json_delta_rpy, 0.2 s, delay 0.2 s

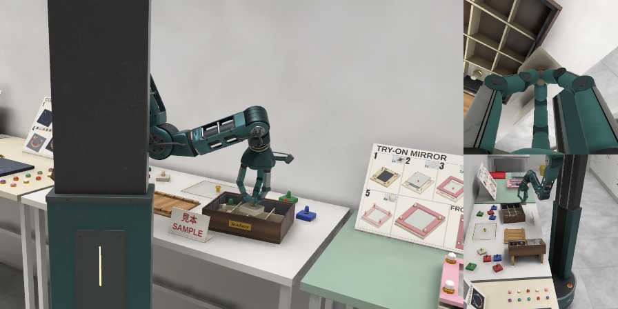R 38 -394 137, 3 4 -100, -89 45 0, 7, tips 0 -11 152, 10 6 152, -11 6 152. Base. Camera -1128 -170 538, 97 -13 -23, -12 -99 6

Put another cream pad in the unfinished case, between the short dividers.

{"arm": {"position": {"x": 15.0, "y": -4.8, "z": -6.7}, "rotation": {"roll": 0.8, "pitch": -0.1, "yaw": 3.5}, "grip": 0.00, "thumb": {"thumb_x": 0.0, "thumb_y": 0.8, "thumb_z": -0.9}, "index": {"index_x": -0.9, "index_y": 0.0, "index_z": -0.9}, "middle": {"middle_x": 0.9, "middle_y": 0.1, "middle_z": 0.1}}}
